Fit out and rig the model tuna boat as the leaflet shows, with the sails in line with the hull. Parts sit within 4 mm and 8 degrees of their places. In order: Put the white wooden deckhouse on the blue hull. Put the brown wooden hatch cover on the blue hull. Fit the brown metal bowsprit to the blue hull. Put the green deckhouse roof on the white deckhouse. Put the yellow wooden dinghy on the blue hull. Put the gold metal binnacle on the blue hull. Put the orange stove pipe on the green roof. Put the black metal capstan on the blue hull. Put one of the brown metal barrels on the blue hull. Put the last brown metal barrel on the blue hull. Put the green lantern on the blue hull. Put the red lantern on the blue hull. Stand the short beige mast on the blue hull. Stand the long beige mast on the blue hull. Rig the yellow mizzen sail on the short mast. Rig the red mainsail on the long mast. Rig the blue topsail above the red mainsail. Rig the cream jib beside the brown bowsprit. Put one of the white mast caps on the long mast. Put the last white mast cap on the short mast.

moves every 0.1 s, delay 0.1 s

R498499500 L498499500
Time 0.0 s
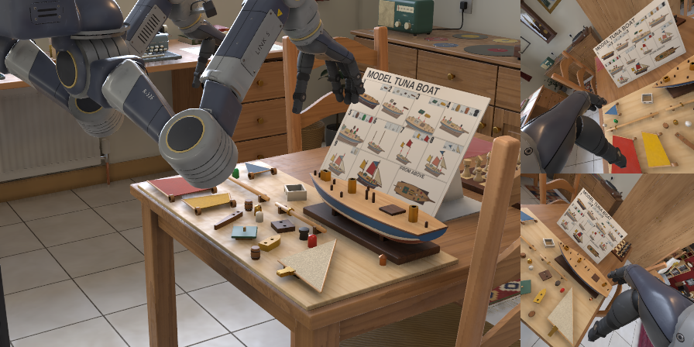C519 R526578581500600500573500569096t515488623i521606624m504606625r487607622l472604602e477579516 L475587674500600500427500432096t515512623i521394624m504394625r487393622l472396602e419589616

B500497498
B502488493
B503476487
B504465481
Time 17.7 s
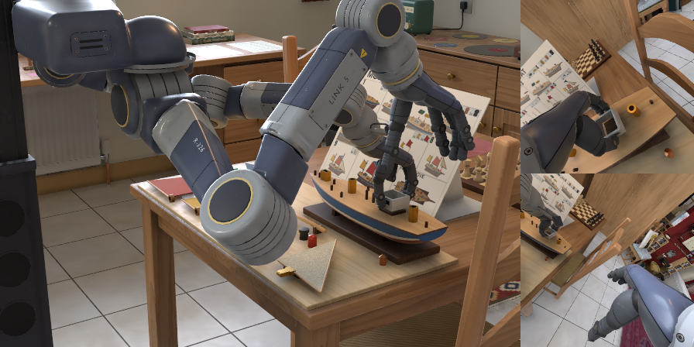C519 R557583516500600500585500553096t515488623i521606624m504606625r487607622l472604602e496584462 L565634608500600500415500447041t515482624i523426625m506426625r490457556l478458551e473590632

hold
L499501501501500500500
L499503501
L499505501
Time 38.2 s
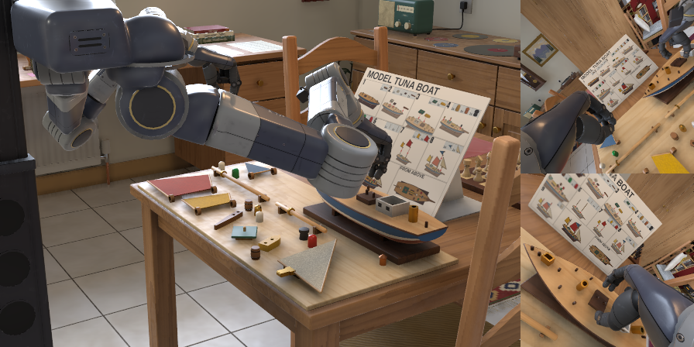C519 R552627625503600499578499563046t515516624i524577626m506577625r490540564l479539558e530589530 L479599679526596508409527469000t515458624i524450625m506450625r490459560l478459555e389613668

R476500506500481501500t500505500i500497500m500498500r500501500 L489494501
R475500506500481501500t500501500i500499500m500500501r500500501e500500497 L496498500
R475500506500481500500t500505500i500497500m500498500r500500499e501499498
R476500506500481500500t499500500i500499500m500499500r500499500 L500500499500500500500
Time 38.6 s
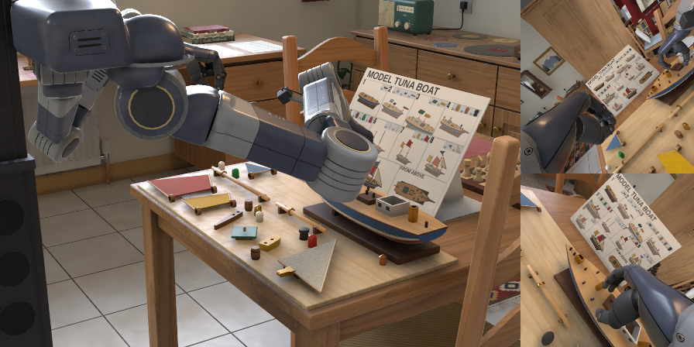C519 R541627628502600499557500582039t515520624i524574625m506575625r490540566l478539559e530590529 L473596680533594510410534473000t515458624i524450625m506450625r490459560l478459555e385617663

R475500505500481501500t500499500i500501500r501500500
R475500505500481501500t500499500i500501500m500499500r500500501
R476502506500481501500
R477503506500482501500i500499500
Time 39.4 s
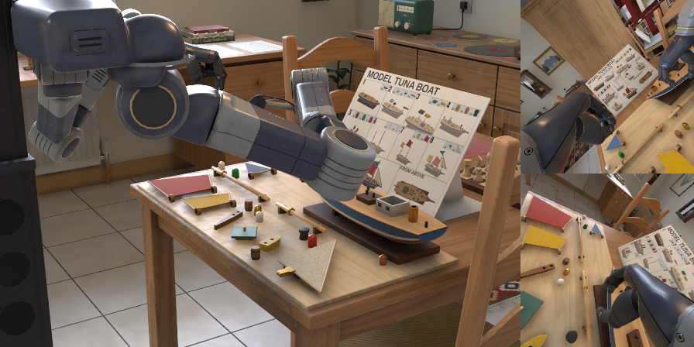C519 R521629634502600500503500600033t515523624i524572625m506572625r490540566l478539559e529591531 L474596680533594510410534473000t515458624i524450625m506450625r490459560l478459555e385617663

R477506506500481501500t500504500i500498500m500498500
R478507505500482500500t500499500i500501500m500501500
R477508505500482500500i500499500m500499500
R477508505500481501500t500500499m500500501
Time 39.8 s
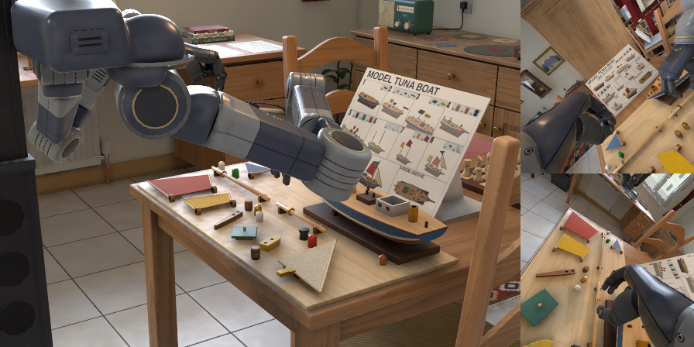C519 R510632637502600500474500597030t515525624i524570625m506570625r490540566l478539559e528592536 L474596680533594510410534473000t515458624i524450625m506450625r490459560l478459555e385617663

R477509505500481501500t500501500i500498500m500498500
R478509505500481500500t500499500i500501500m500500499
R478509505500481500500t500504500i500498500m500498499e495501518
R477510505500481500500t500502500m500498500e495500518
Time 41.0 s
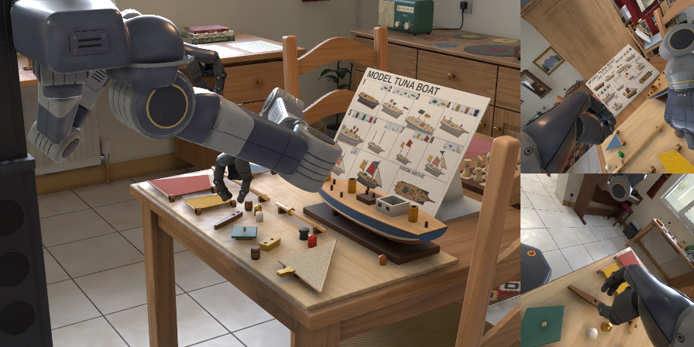C519 R485646644500600499415500553022t515529624i523565625m506566625r490540566l478539559e519597557 L473596680533594510410534473000t515458624i524450625m506450625r490459560l478459555e385617663

hold
R500499499500500500500
hold
R500500499t500501500i500501500
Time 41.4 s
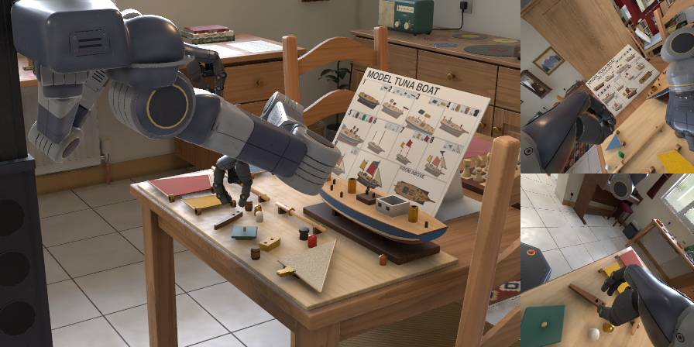C519 R485648644500600500415500553024t515527624i523567625m506566625r490540566l478538559e519598557 L473596680533594510410534473000t515458624i524450625m506450625r490459560l478459555e385617663

R500504499i500499500
R500509499i500498500m500499500
R499512498t500504499i500499500l501501500e498502501
R499512498t500502500i500498500m500498500
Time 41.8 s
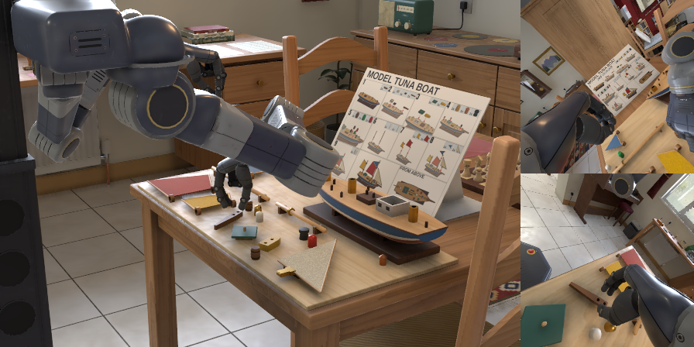C519 R485650644500600500415500553023t515528624i523566625m506566625r490540566l478539559e518599557 L473596680533594510410534473000t515458624i524450625m506450625r490459560l478459555e385617663

R500511499500500500500t500503500i500499500m500499500
R500511499t501508498i500496499m500497499r500500498l500500498
R500506499t500501500i500499500m500499500r500500499l500499500
Rt500506498i500497499m500496499r500500498l500500499
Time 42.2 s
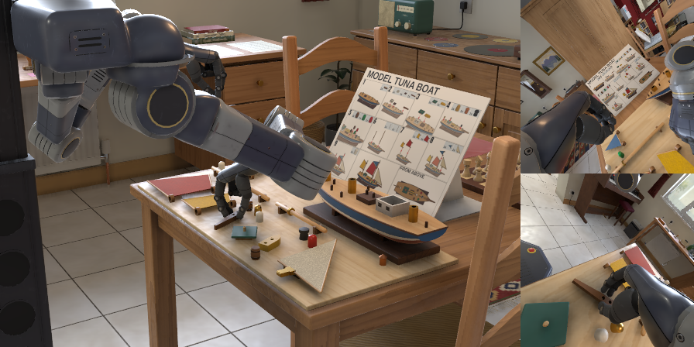C519 R485655644500600499415500553014t516534623i523563625m506563624r490540565l479539558e517600557 L473596680533594510410534473000t515458624i524450625m506450625r490459560l478459555e385617663

Rt500507498i499496499m500496499r500500497l500500498
Rt501512496i499494498m500494498l501500497
Rr500500497l501501497
Rt501511497i499494499m499494498r500500497
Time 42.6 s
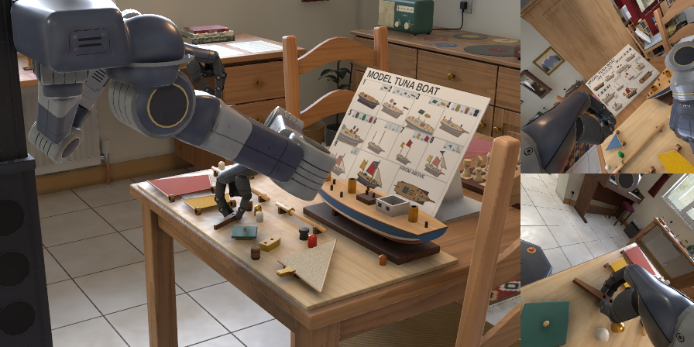C519 R485655644500600500415500553011t515536623i523562624m506562624r490540562l479539556e517600557 L473596680533594510410534473000t515458624i524450625m506450625r490459560l478459555e385617663

Rl500501498
Rm500494498r500500497l500500498
Rt501512496i500493498m500493498l500500498
hold
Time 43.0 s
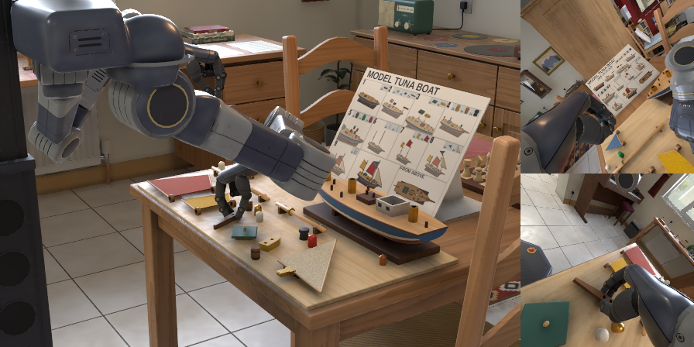C519 R485655644500600500415500553010t515536623i523561625m506561624r490540559l479540553e517600557 L473596680533594510410534473000t515458624i524450625m506450625r490459560l478459555e385617663

R500494499t501513496r500501498l500501498
R501484499500501500500
R504479501500506500500
R509482503500512500500m500493497r499502499l500501500
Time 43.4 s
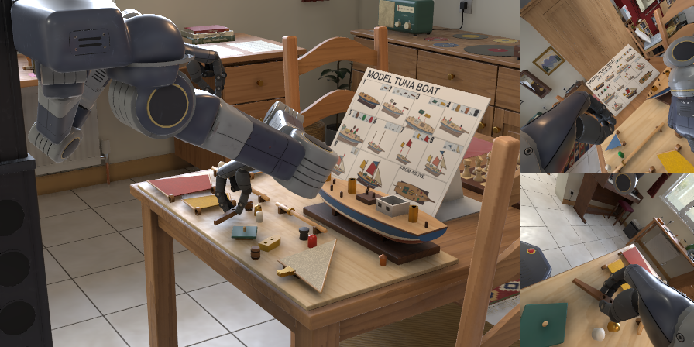C519 R485651644500600500416500554010t515536623i524561625m506561625r490541557l478541551e518599557 L473596680533594510410534473000t515458624i524450625m506450625r490459560l478459555e385617663

R513487504500517500500
R515489504500519500500e508495491
R514490504500519500500e508494492
R514490505501518500500e506495493
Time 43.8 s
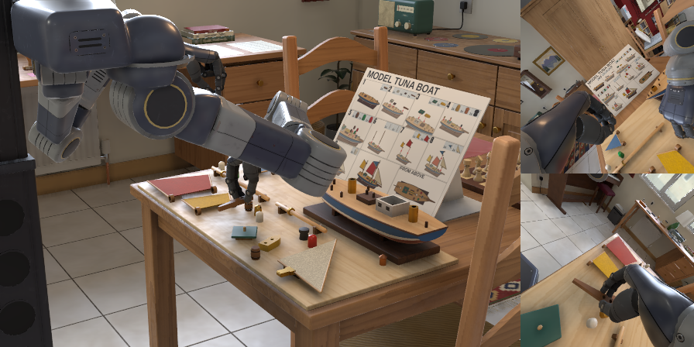C519 R491646646500600499432500573010t515536623i524561625m507561625r490542556l478542551e521597553 L474596680533594510410534473000t515458624i524450625m506450625r490459560l478459555e385617663

R514491505501518500500e505495494
R514491504500519500500
R515490504500519500500
R514490504500518499500
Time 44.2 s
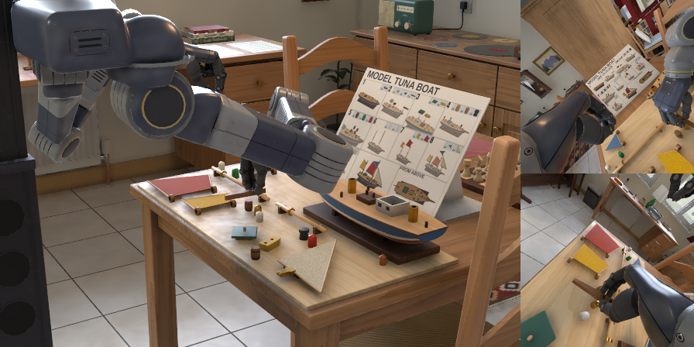C519 R497642649500600500455500590010t515536623i524561625m507561625r490542556l478542551e523595550 L473596680533594510410534473000t515458624i524450625m506450625r490459560l478459555e385617663

R514491505500518499500
R514491505500519500500
R514490504500519500500
R514490504500519500500
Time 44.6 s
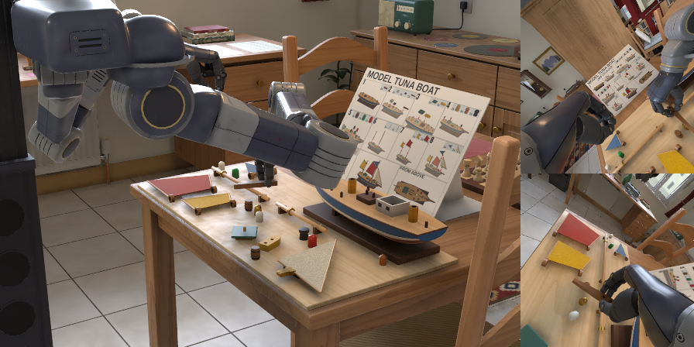C519 R504638651500600499482500598010t515536623i524561625m507561625r490542556l478542551e524593550 L473596680533594510410534473000t515458624i524450625m506450625r490459560l478459555e385617663

R514490504500519500500e502492503
R514490504501518499500e502491505
R514491505500518499500e501491506
R513491505500519500500
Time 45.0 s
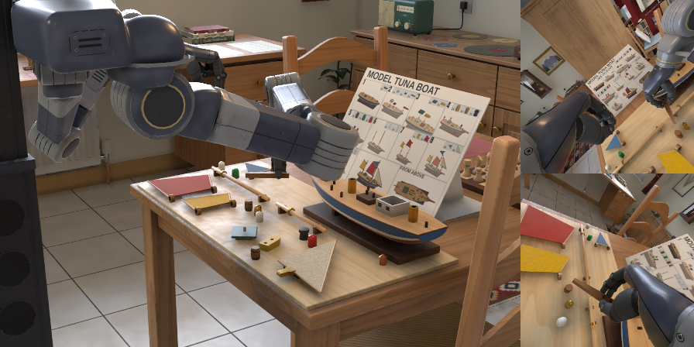C519 R510634653500600500510500600010t515536623i524561625m507561625r490542556l478542551e525589551 L474596680533594510410534473000t515458624i524450625m506450625r490459560l478459555e385617663

R514491505500519500500
R514492505500519500500
R514494505500519500500
R514494506500518500500
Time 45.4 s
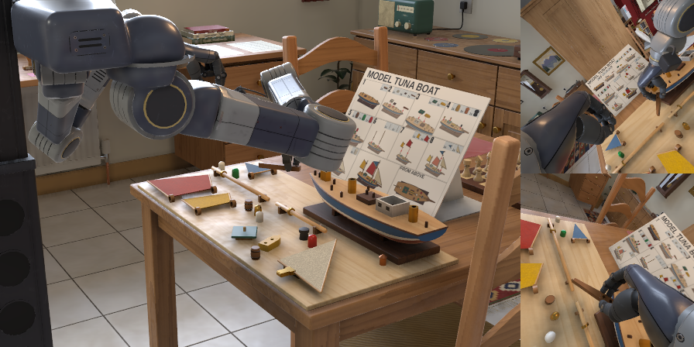C519 R516631656500600499538501592010t515536623i524561625m507561625r490542556l478542551e525587555 L473596680533594510410534473000t515458624i524450625m506450625r490459560l478459555e385617663

R515495507500518499500
R514496507500519499500e494492516
R514498507500519500500e493492516
R514499508500519500500e491494517
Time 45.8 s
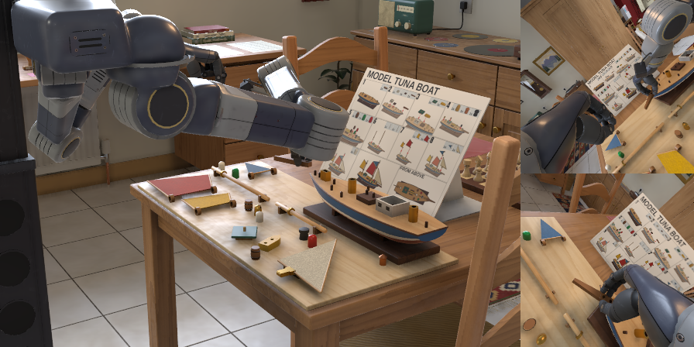C519 R523630660500600499563501578010t515536623i524561625m507561625r490542556l478542551e523584561 L473596680533594510410534473000t515458624i524450625m506450625r490459560l478459555e385617663

R514499508501518499500e490494519
R514499508500518499500
R512502506500515500500
R507509503500510500500t502513496i498493498
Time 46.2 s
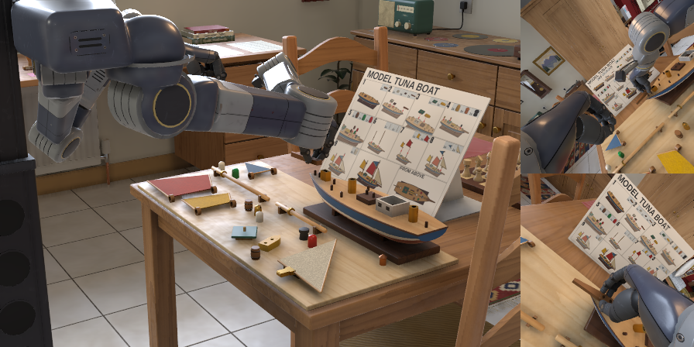C519 R529630664500600499581501558010t515536623i524561625m507561625r490542556l478542551e518582568 L473596680533594510410534473000t515458624i524450625m506450625r490459560l478459555e385617663

R504511500500505499500
hold
hold
hold
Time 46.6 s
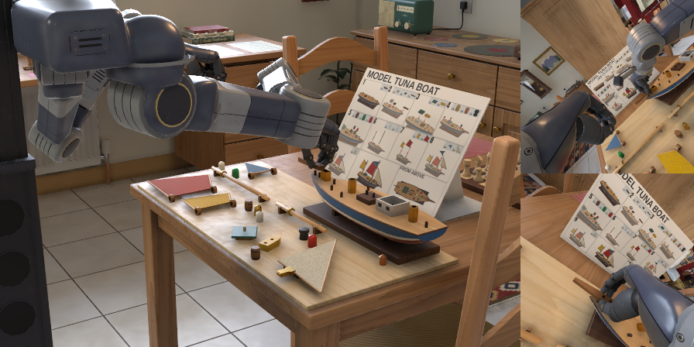C519 R531633665500600499585500553010t516536624i523561625m507561625r490542556l478542551e516582571 L474596680533594510410534473000t515458624i524450625m506450625r490459560l478459555e385617663

R499501497503498500500
R499502496505496501500
R499503496504497501500
R499503498
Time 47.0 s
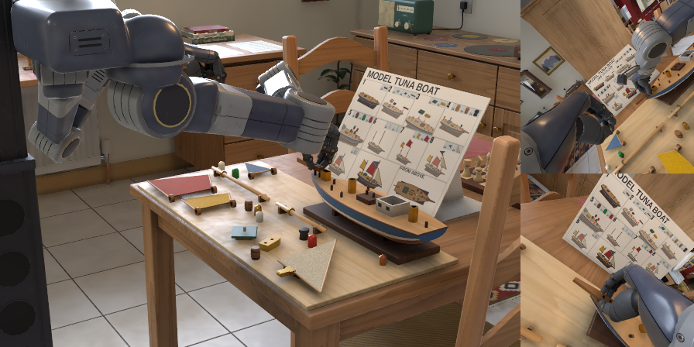C519 R531634664499600504583498555010t516536624i523561625m507561625r490542556l478542551e518584568 L473596680533594510410534473000t515458624i524450625m506450625r490459560l478459555e385617663

R499503499
R499503499
hold
hold
